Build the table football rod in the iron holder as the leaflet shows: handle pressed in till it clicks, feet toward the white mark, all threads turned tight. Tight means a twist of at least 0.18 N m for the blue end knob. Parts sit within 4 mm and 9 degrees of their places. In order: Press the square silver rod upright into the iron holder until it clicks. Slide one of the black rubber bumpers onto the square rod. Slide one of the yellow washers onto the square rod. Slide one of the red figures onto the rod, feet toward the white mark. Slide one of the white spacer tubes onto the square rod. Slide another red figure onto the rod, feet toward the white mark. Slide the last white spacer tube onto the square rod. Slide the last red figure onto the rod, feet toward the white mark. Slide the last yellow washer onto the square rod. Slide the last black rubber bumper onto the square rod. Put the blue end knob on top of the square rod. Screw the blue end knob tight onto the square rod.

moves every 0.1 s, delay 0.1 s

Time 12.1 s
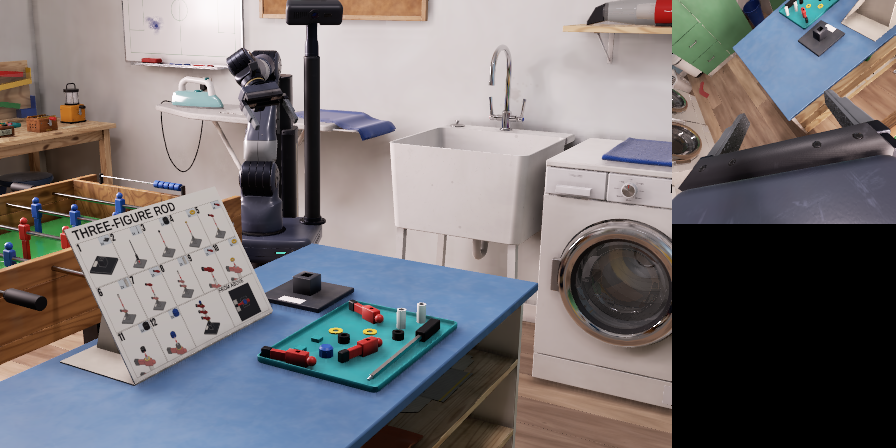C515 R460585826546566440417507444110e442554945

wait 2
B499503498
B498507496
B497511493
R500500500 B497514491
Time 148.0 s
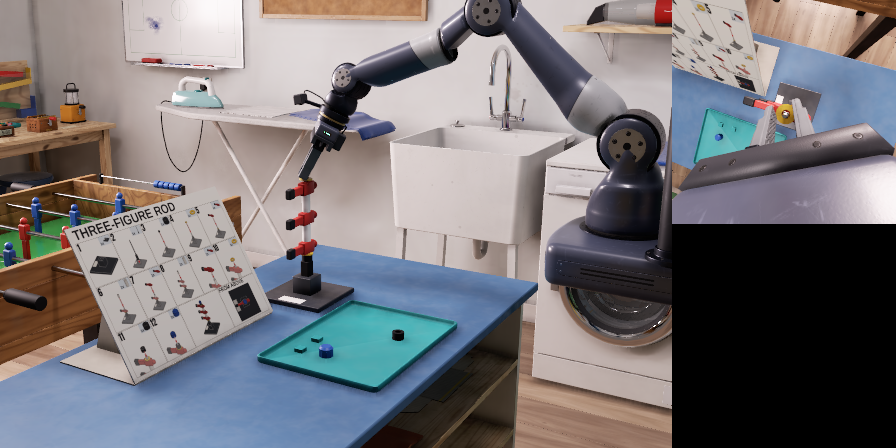C515 R482597709455589498497500600026e577506677

hold
hold
R501500500
hold
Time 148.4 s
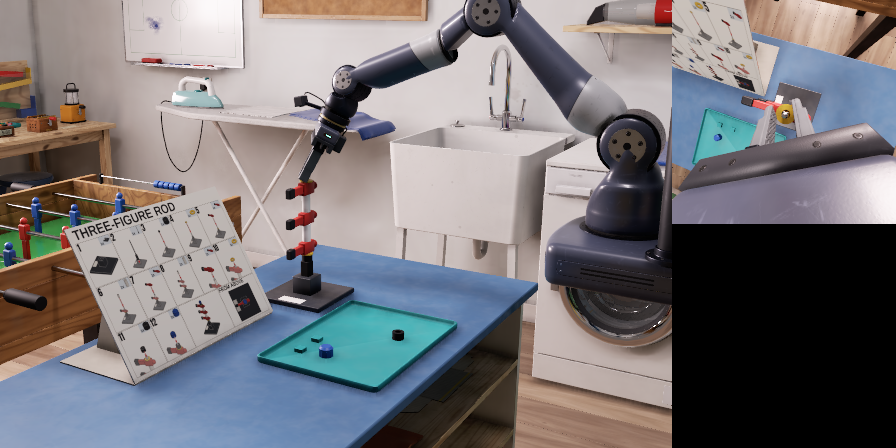C515 R482597709455589499497500600026e577506677

R501500500500500500516
hold
hold
hold
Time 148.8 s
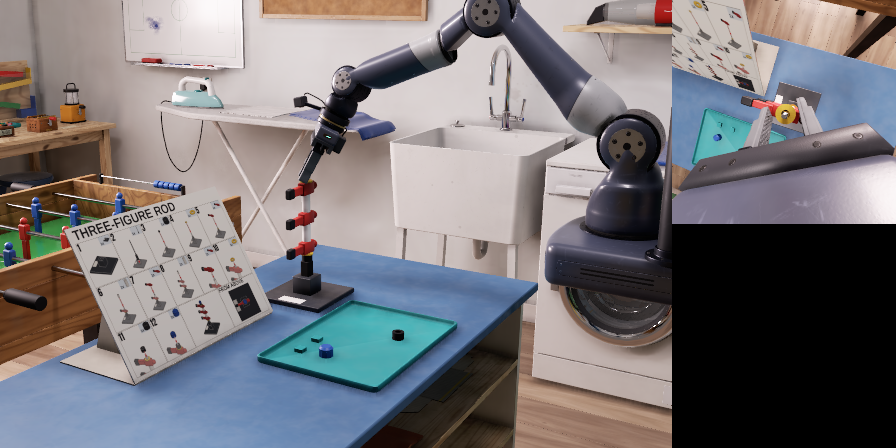C515 R482598709455589499497500600042e576506677

hold
hold
R509495500
R518492500500500499500
R526488501
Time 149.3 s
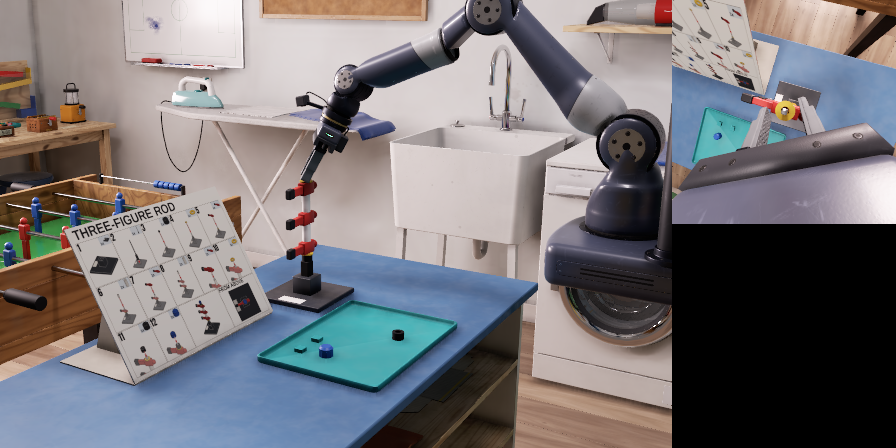C515 R484597709455589499497500600042e577505677

R531487501
R534490496500498500500
R535497490499495500493
R532509480498492500500
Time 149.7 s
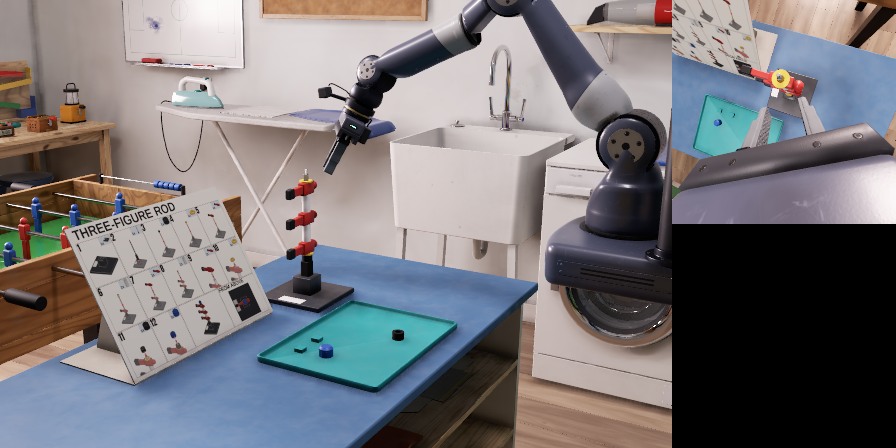C515 R498593708455589498494500600041e586497675

R526522471498489500500
R521531464498487499500
R518534462497487499500
R517535462498487500500
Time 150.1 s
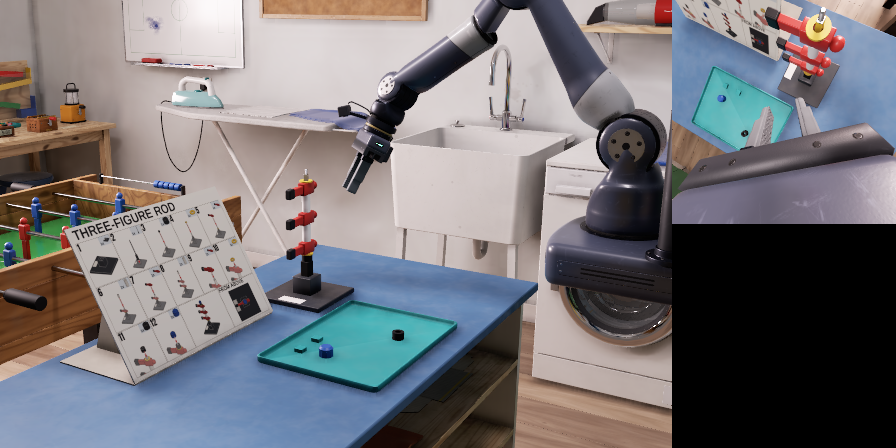C515 R508603695457589487478503597035e590493673

R517536462499487500500
R517536462499487499500
R517535463499487499500
R517535463500487499500
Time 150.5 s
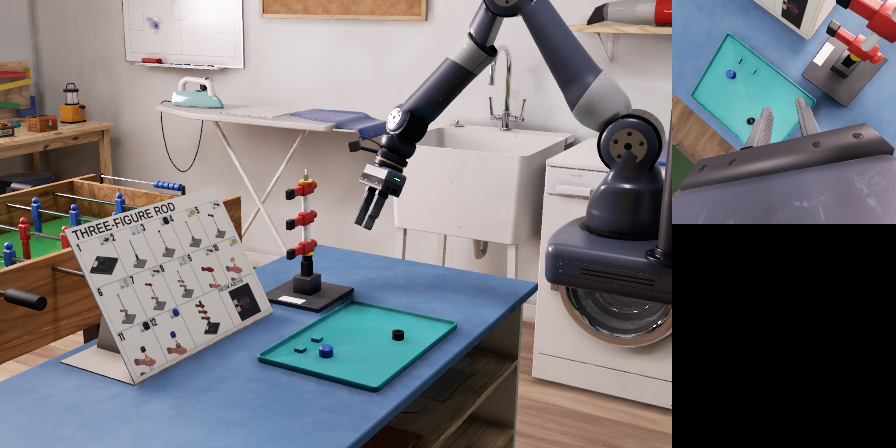C515 R515619678461589478459505591035e584497671

R518536463501486499500
R518535464502486499500
R517534464502486499500
R516533465503486499500
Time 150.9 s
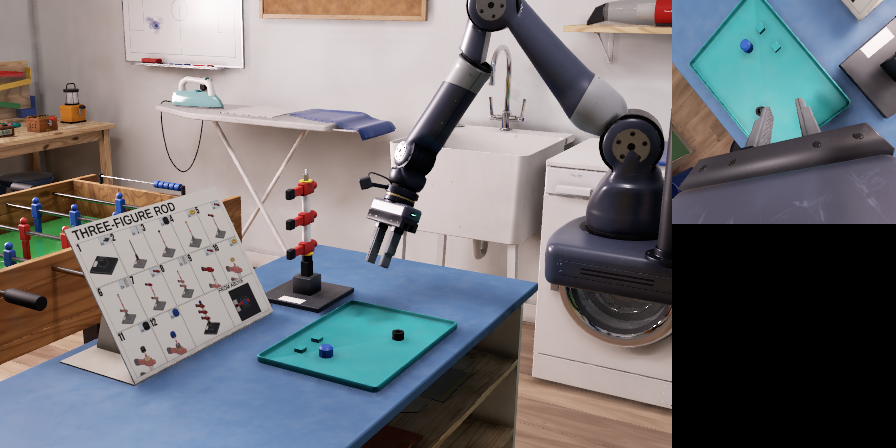C515 R522634662468590472442504581035e576503668

R516531469503487499500
R514526474503488500500
R512521478502490500500
R509515483502493500500
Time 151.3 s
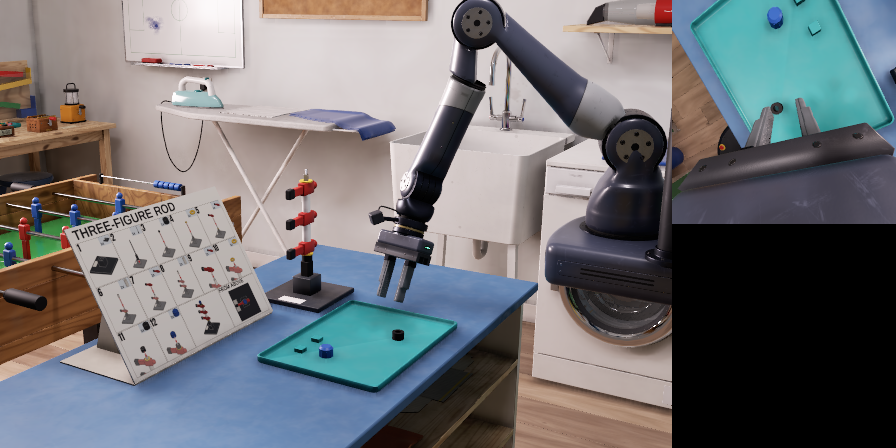C515 R528647649474592471427501568035e568511662

R506510489502495500500
R504507493501496500500
R503504496
R502501498500499500500
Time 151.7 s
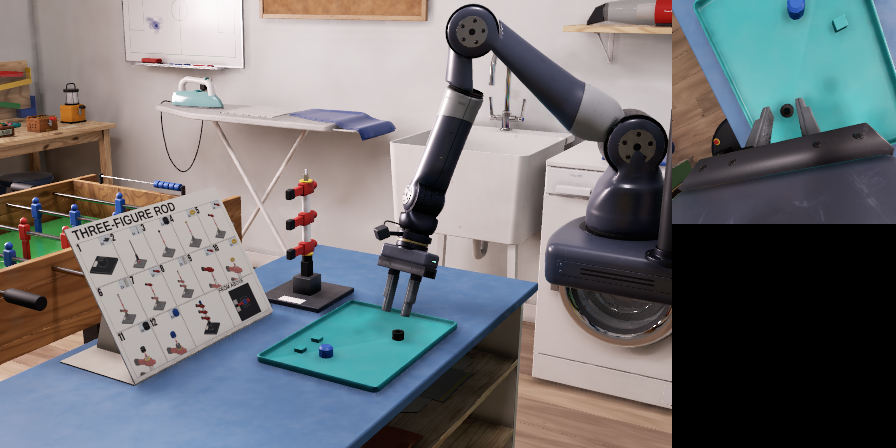C515 R530652644476593471422500563035e564515659

hold
hold
hold
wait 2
R501506501
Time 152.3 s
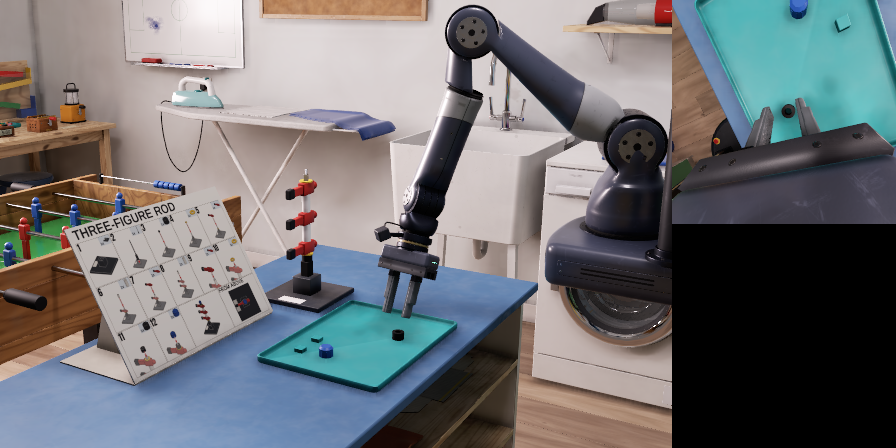C515 R531652644477593471422500563035e564515658

R501513501
R501517500
R501518500
R501516500
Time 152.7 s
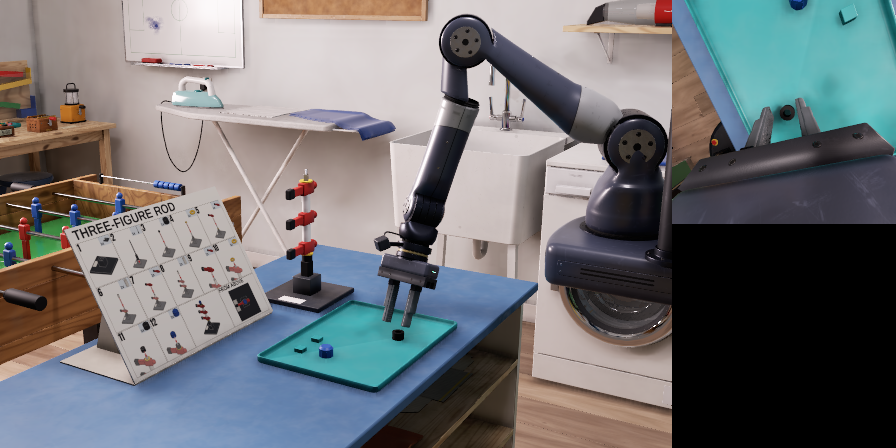C515 R531658644477593471422500563035e561519659

R501512501
R501507501
R501504500
R501502500
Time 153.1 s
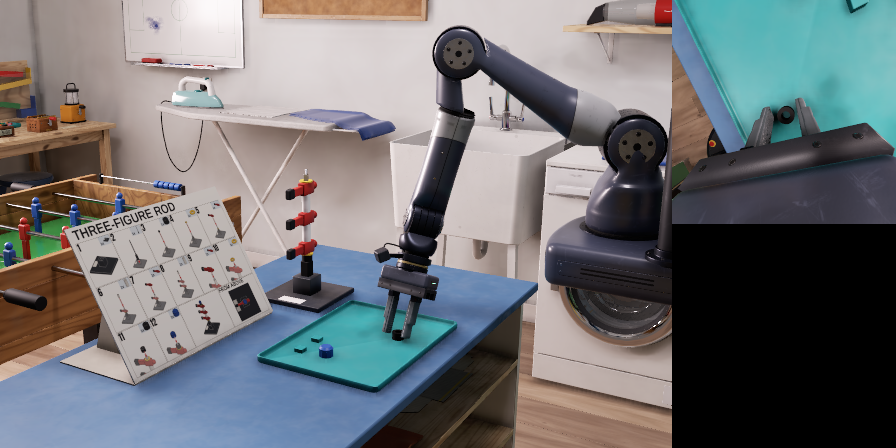C515 R531663644477593471422500563035e559525659

hold
hold
hold
R501499500500500500497
R501499500500500500496
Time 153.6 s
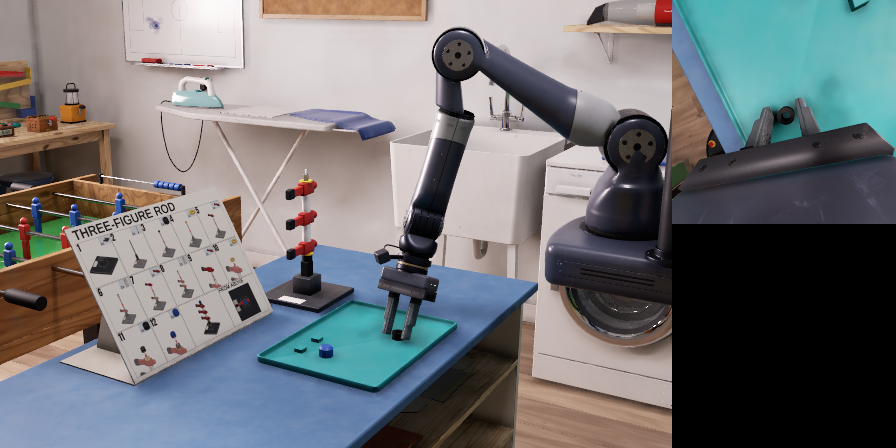C515 R531663644477593471422500563035e558525659

hold
R501499500500500500497
hold
R501499501500500500497
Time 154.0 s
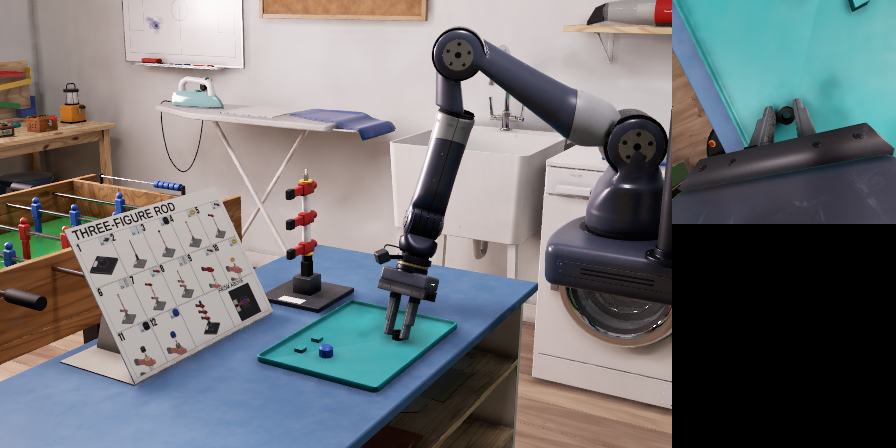C515 R531663644477593471422500563028e558525659

hold
R501499500500500500497
hold
hold
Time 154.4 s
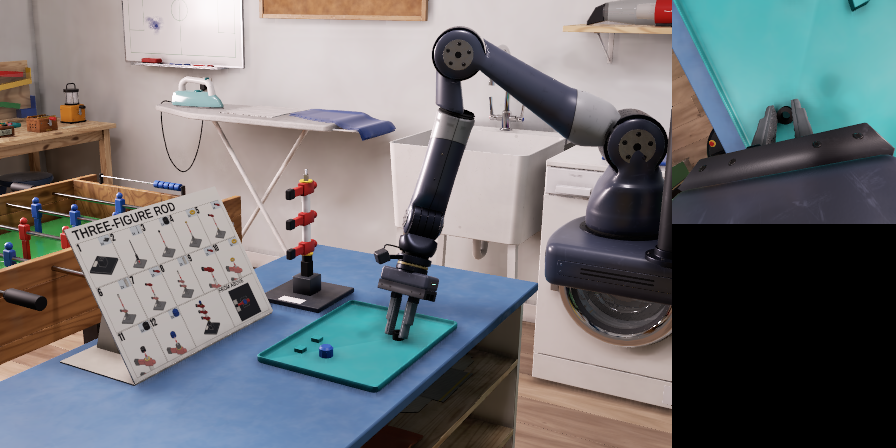C515 R531663644477593471422500563023e558525659

hold
R501500501500500500497
R501500501500500500496
R501499500500500500508
hold
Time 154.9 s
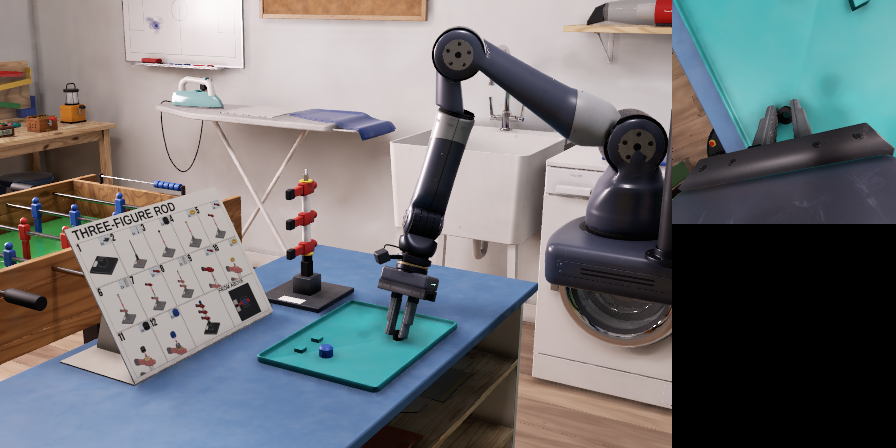C515 R531663644477593471422501563022e558525659

hold
hold
R501490501
R500480501499501501500
R498469504499502501500
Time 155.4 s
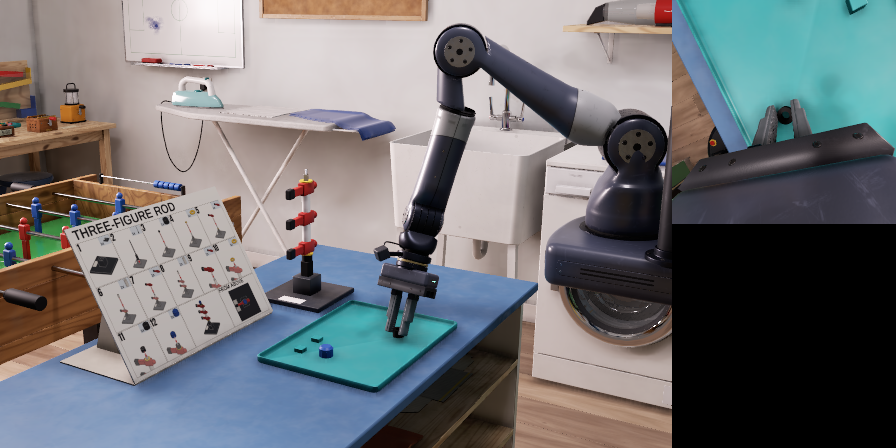C515 R531660644477593471422500563022e559524659

R496461507498504500500
R491457514497507500500
R487456521496510501500
R482456527495512501500
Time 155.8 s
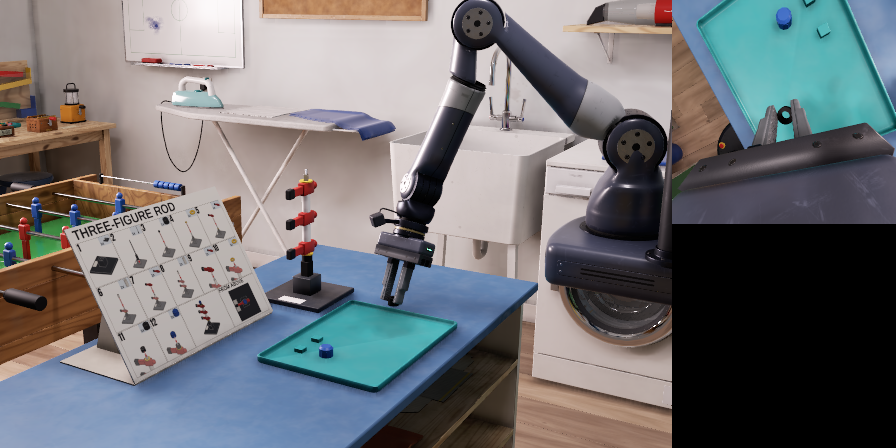C515 R527644649474592470428502569022e567511661

R480456530495513501500
R479457531496513501500
R479458532497513500500
R478460533498512500500
